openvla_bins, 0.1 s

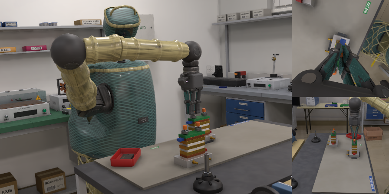R 189 51 1360, 6 99 16, -56 -9 83, 6. Camera 410, -6 -99 -15

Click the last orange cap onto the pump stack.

128 128 128 128 128 128 0
